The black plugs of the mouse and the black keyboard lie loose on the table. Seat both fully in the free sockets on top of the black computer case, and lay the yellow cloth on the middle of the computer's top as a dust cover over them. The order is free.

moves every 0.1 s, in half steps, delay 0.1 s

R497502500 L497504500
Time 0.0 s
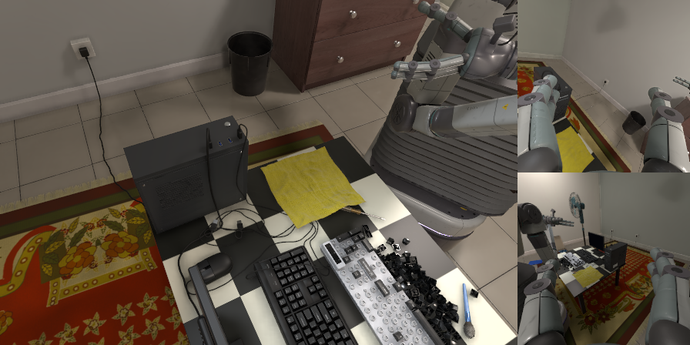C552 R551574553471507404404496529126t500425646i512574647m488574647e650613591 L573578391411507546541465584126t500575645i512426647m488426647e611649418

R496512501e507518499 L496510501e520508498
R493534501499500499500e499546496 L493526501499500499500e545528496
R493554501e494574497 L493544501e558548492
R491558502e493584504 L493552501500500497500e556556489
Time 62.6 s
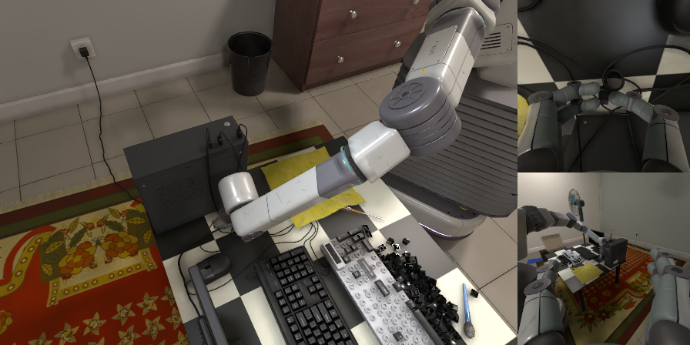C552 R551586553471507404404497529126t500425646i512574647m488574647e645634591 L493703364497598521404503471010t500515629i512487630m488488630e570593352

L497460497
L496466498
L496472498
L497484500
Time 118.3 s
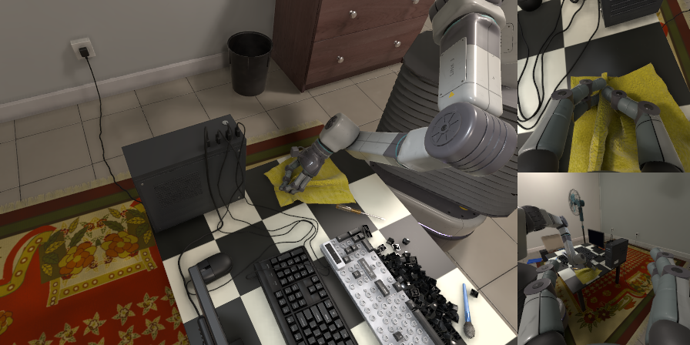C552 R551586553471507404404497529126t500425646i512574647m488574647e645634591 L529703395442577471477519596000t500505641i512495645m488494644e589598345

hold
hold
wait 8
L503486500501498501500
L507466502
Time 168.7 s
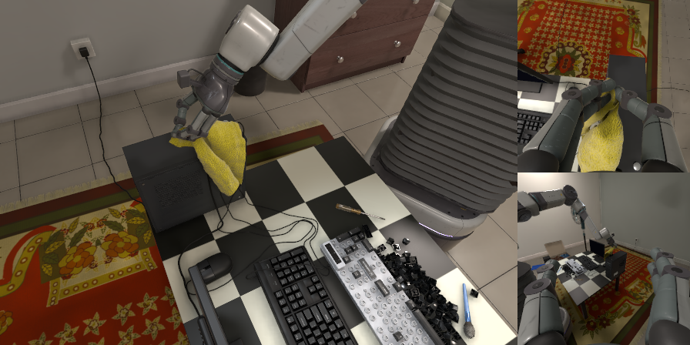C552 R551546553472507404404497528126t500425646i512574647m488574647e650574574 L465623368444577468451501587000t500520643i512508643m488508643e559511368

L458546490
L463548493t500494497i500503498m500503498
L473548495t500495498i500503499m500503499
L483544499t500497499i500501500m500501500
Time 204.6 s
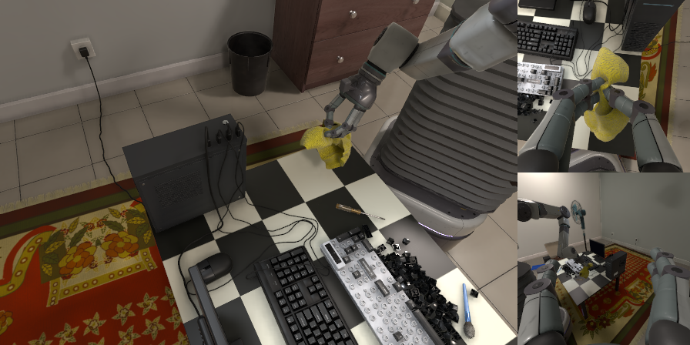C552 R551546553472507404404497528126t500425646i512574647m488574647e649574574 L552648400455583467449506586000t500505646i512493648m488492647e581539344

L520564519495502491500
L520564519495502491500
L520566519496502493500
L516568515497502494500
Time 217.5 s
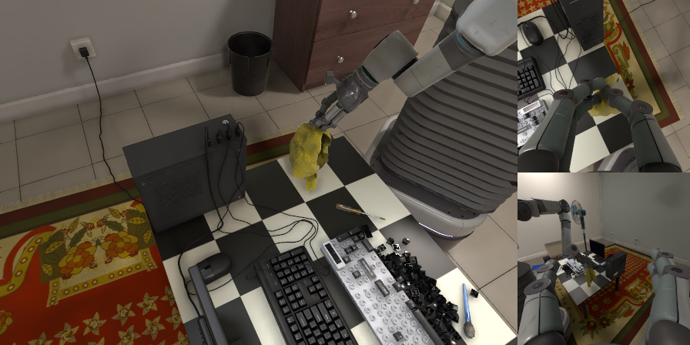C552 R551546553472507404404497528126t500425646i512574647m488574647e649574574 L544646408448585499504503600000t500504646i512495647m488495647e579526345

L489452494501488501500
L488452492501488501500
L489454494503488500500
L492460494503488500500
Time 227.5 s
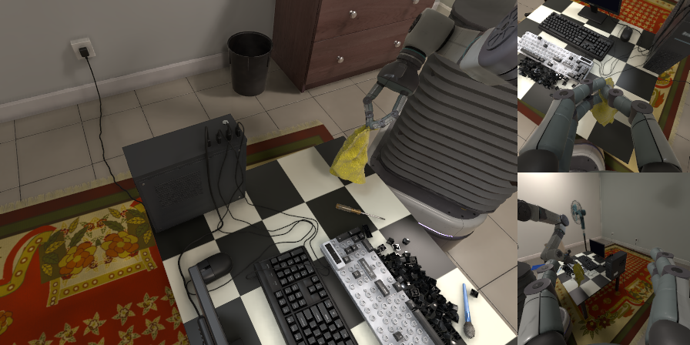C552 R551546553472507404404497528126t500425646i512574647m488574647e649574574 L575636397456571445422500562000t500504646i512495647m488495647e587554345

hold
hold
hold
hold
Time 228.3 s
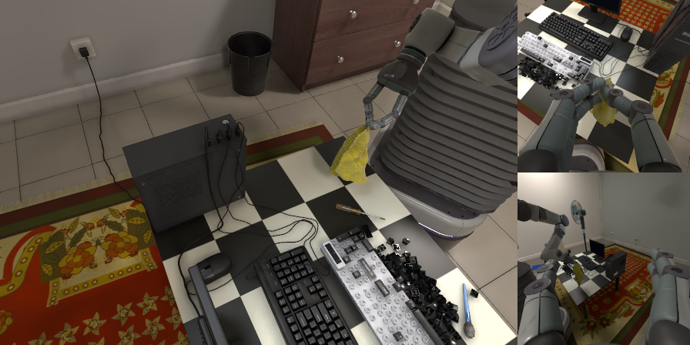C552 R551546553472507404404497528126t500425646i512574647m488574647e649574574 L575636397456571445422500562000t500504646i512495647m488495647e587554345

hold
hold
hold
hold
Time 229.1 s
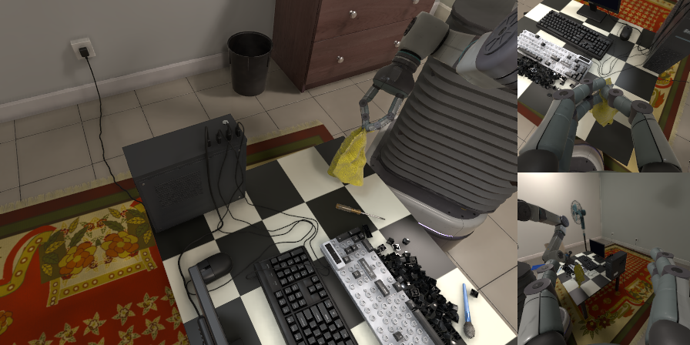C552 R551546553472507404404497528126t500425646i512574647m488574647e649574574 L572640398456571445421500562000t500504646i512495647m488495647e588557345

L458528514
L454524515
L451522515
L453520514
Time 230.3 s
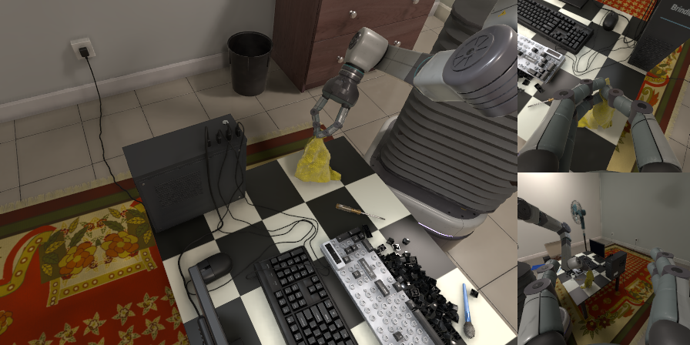C552 R551546553472507404404497528126t500425646i512574647m488574647e649574574 L546656407458574447421500562000t500504646i512495647m488495647e586571354

L460534513506500497500
L461536511506500497500
L464538511504502496500
L466538510504502496500
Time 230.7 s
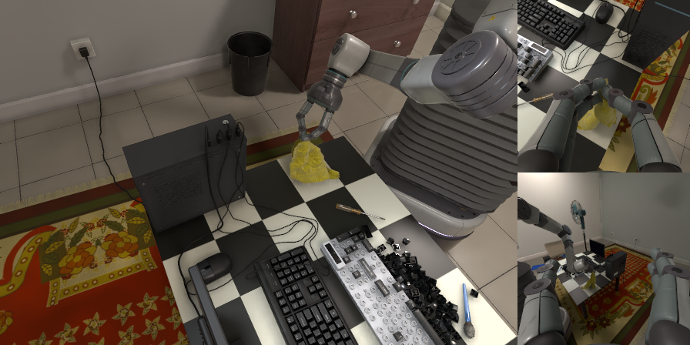C552 R551546553472507404404497528126t500425646i512574647m488574647e649574574 L538662410460576449421500562000t500504646i512495647m488495647e585576358

L468542510504500496500
L470544509504500496500
L473546509506500497500
L471546507
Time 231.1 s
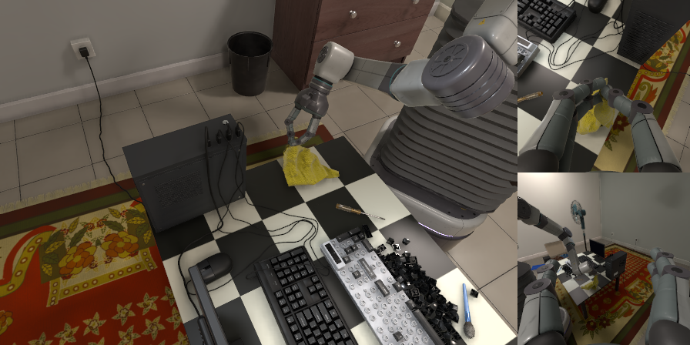C552 R551546553472507404404497528126t500425646i512574647m488574647e649574574 L531671412462579451421501562000t500504646i512495647m488495647e585580363

L471544507503500497500
L471544510504500496500
L473546509504500496500
L477548508
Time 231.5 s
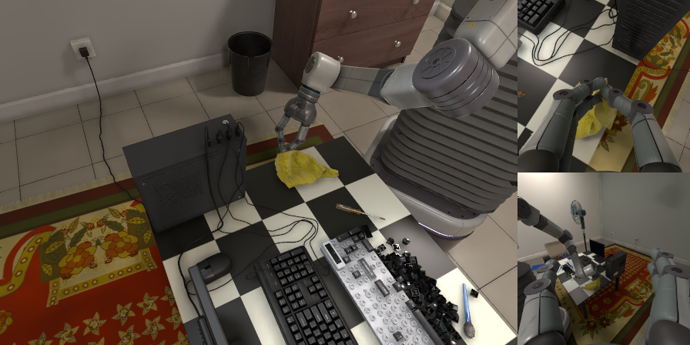C552 R551546553472507404404497528126t500425646i512574647m488574647e649574574 L526680414464581453421500562000t500504646i512495647m488495647e584585369

L481550506504500499500
L481550506
L484550504
L487552504
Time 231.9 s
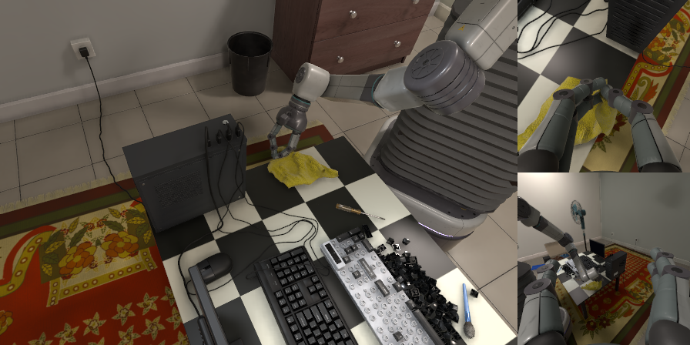C552 R551546553472507404404497528126t500425646i512574647m488574647e649574574 L521690415465582455421500562000t500504646i512495647m488495647e584590375

L489550502
L490544504
L493528501
hold
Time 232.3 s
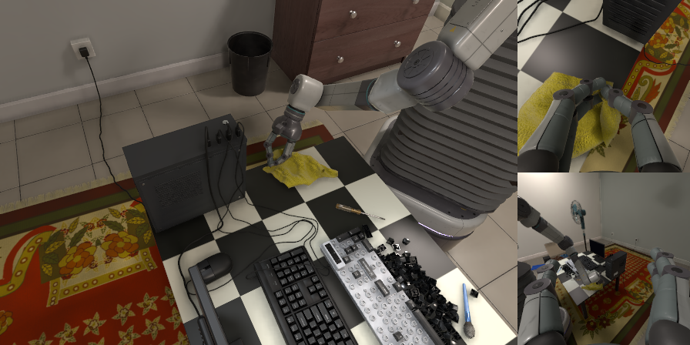C552 R551546553472507404404497528126t500425646i512574647m488574647e649574574 L519699416465582455421500562000t500504646i512495647m488495647e585594383

hold
hold
L506480497
L513456493499502499500
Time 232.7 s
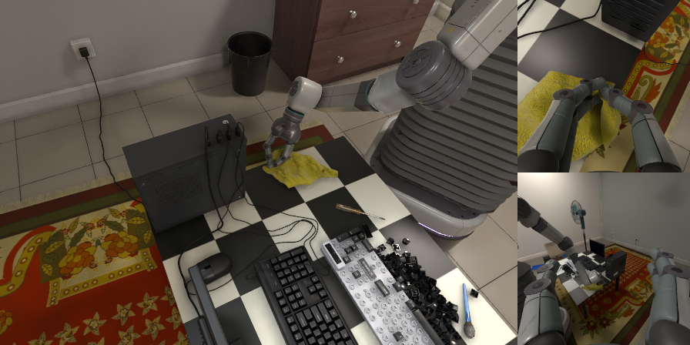C552 R551546553472507404404497528126t500425646i512574647m488574647e649574574 L519700416465582455421500562000t500504646i512495647m488495647e585594383

L517442489
L519440488
L516436488
L513436491
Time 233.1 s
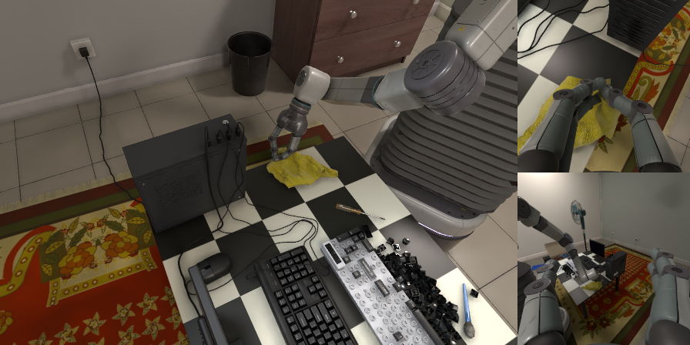C552 R551546553472507404404497528126t500425646i512574647m488574647e649574574 L523688414464582455422500563000t500504646i512495647m488495647e584588373

L510434490
L509436489
L505436490
L505436490
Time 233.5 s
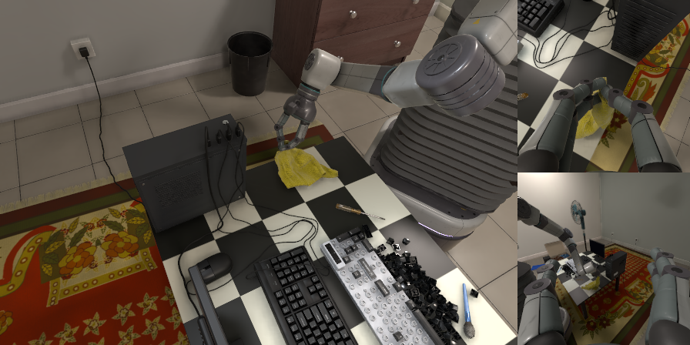C552 R551546553472507404404497528126t500425646i512574647m488574647e649574574 L526674412464582456422500563000t500504646i512495647m488495647e583580364

L503434492
L503436492
L503434492
L503434492
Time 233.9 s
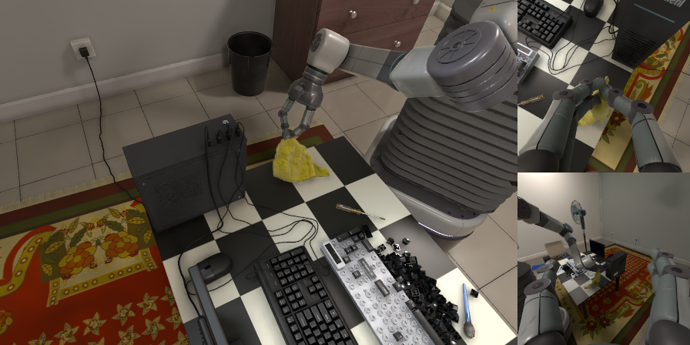C552 R551546553472507404404497528126t500425646i512574647m488574647e649574574 L527659410464582455422500563000t500504646i512495647m488495647e582571358

L503434492
L503432492
L502432490
L499434490
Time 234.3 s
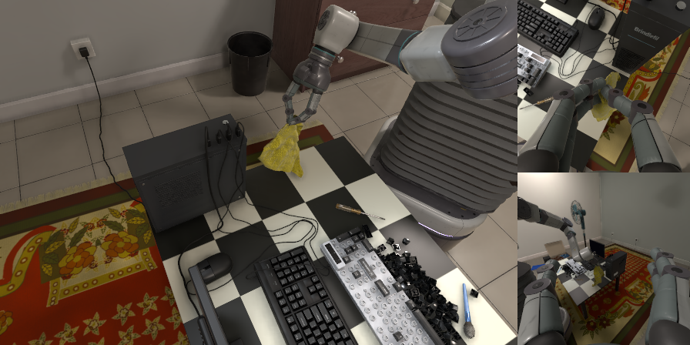C552 R551546553472507404404497528126t500425646i512574647m488574647e649574574 L528644409464582455422500563000t500504646i512495647m488495647e580560352

L496436490499498501500
L493436493500496503500
L488434492500494503500
L483434491500494503500
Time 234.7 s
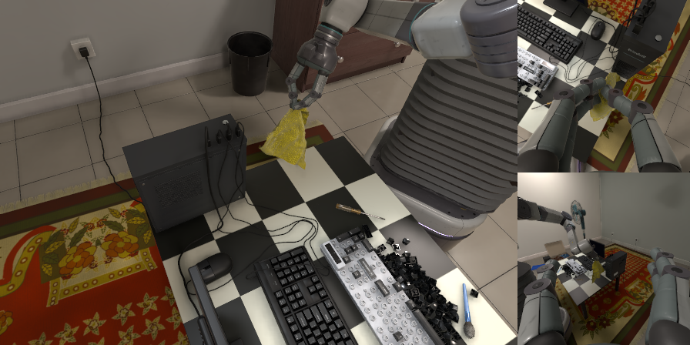C552 R551546553472507404404497528126t500425646i512574647m488574647e649574574 L528629407464582455421499562000t500504646i512495647m488495647e578548349

L481436491501494504500
L479436489501494504500
L478436491501492504500
L478436491501492504500
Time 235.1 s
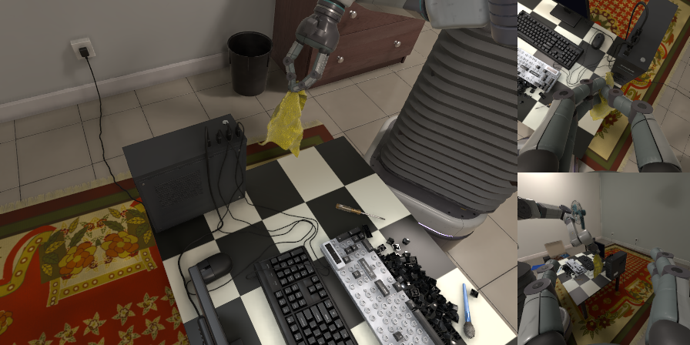C552 R551546553472507404404497528126t500425646i512574647m488574647e649574574 L525615405463581454419496558000t500504646i512495647m488495647e577537347

L478436491501492504500
L478436491501494504500
L472440488501494504500
L467444485501494504500
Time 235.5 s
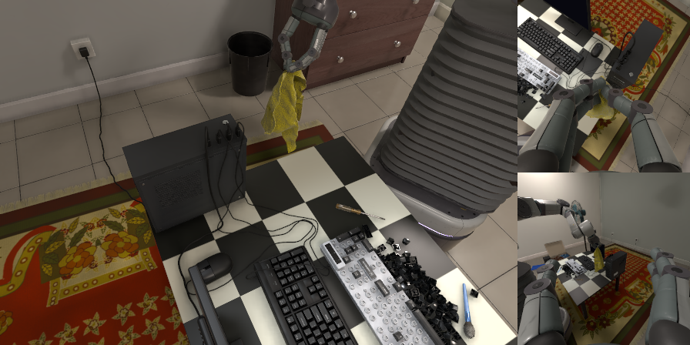C552 R551546553472507404404497528126t500425646i512574647m488574647e649574574 L521600403463580453416493554000t500504646i512495647m488495647e577526346

L457454480500494503500
L451466477500496503500
L453480478
L462490483
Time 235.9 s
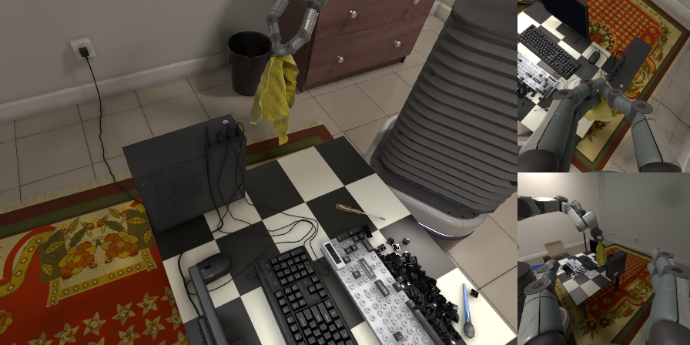C552 R551546553472507404404497528126t500425646i512574647m488574647e649574574 L513589399462579452414490551000t500504646i512495647m488495647e579521346

L476498489
hold
hold
hold
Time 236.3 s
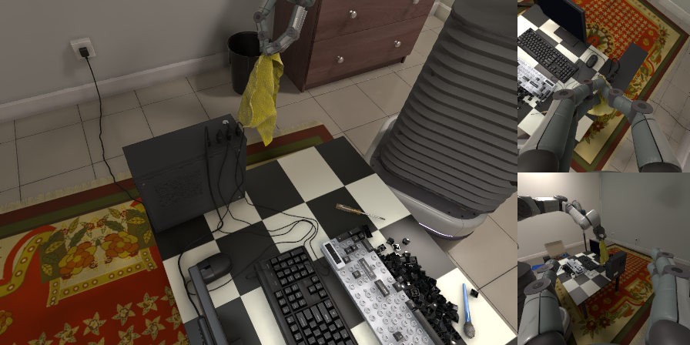C552 R551546553472507404404497528126t500425646i512574647m488574647e649574574 L508588396462579452414490551000t500504646i512495647m488495647e579520346

hold
hold
hold
hold
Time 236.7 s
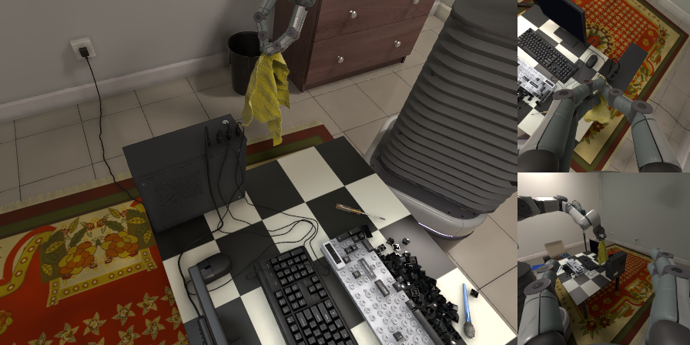C552 R551546553472507404404497528126t500425646i512574647m488574647e649574574 L508588396462579452414490551000t500504646i512495647m488495647e579520346

hold
hold
hold
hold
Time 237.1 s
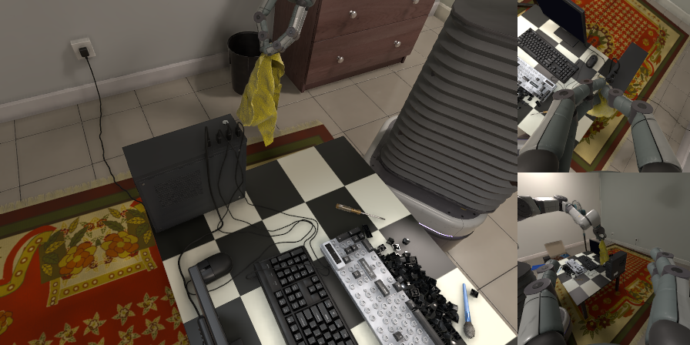C552 R551546553472507404404497528126t500425646i512574647m488574647e649574574 L508588396462579452414490551000t500504646i512495647m488495647e579520346

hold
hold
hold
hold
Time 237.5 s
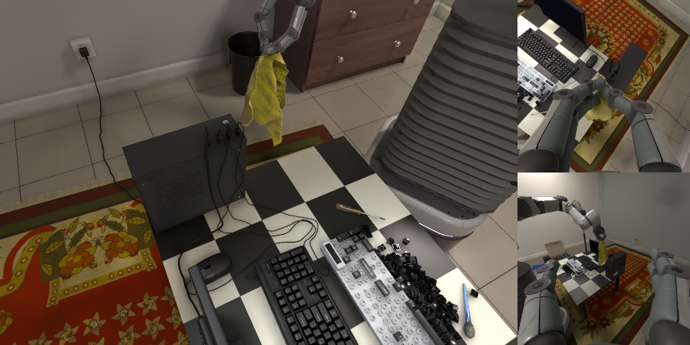C552 R551546553472507404404497528126t500425646i512574647m488574647e649574574 L508588396462579452414490551000t500504646i512495647m488495647e579520346

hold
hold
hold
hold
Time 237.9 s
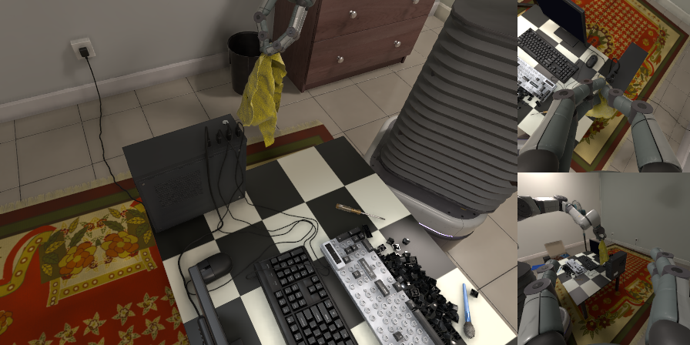C552 R551546553472507404404497528126t500425646i512574647m488574647e649574574 L508588396462579452414490551000t500504646i512495647m488495647e579520346

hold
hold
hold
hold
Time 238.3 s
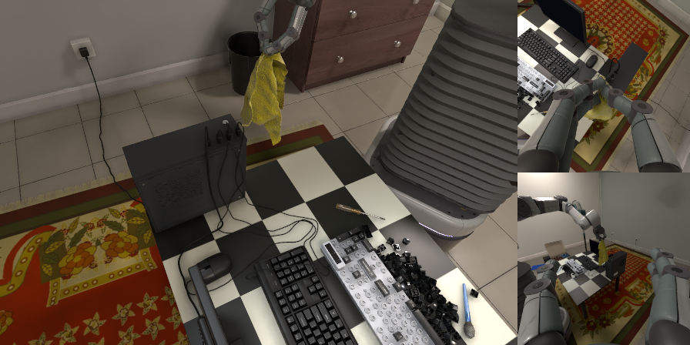C552 R551546553472507404404497528126t500425646i512574647m488574647e649574574 L508588396462579452414490551000t500504646i512495647m488495647e579520346

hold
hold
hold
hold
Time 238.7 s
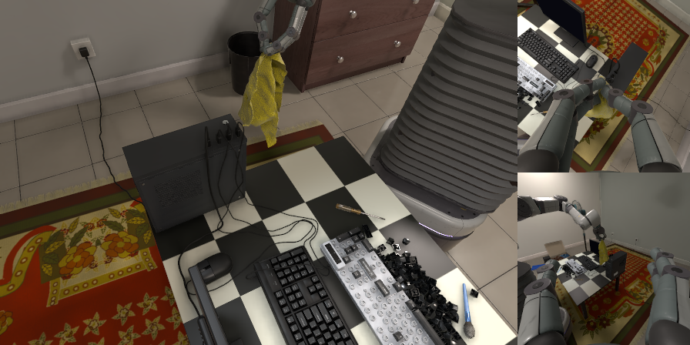C552 R551546553472507404404497528126t500425646i512574647m488574647e649574574 L508588396462579452414490551000t500504646i512495647m488495647e579520346

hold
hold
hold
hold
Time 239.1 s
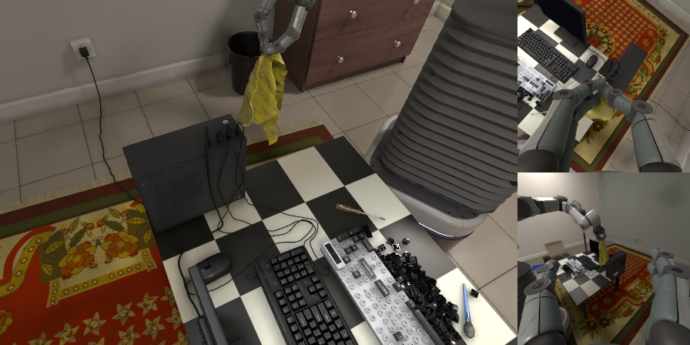C552 R551546553472507404404497528126t500425646i512574647m488574647e649574574 L508588396462579452414490551000t500504646i512495647m488495647e579520346

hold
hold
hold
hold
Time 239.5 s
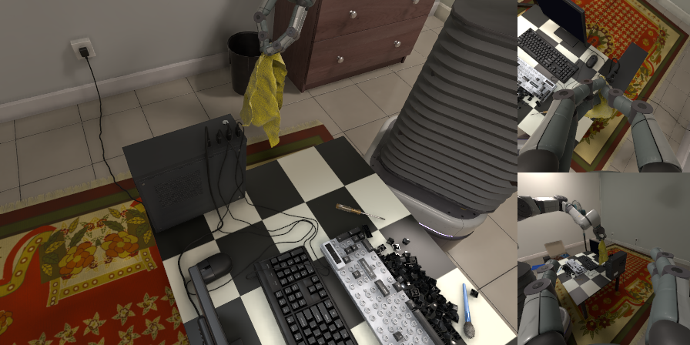C552 R551546553472507404404497528126t500425646i512574647m488574647e649574574 L508588396462579452414490551000t500504646i512495647m488495647e579520346

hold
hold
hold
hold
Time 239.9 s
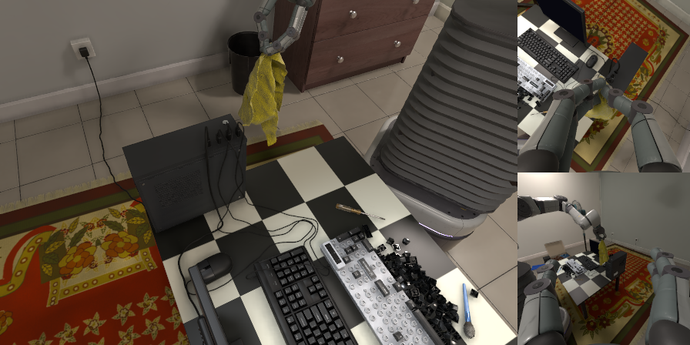C552 R551546553472507404404497528126t500425646i512574647m488574647e649574574 L508588396462579452414490551000t500504646i512495647m488495647e579520346

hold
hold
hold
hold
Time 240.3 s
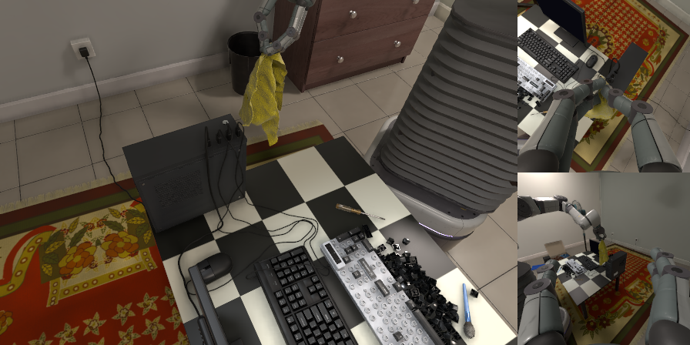C552 R551546553472507404404497528126t500425646i512574647m488574647e649574574 L508588396462579452414490551000t500504646i512495647m488495647e579520346

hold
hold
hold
L488504487
L477506472
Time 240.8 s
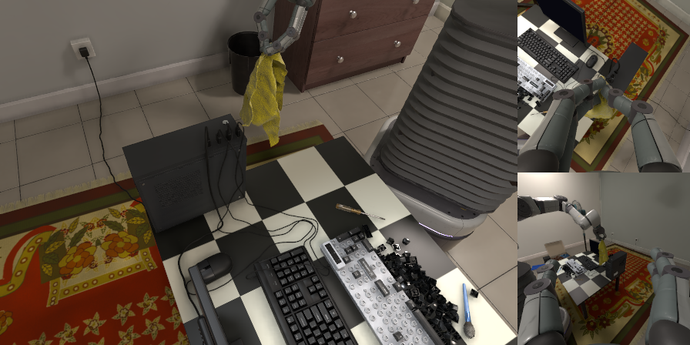C552 R551546553472507404404497528126t500425646i512574647m488574647e649574574 L508588396462579452414490551000t500504646i512495647m488495647e579520346

L472508466
L470508471
L469510472501500501500
L464510473
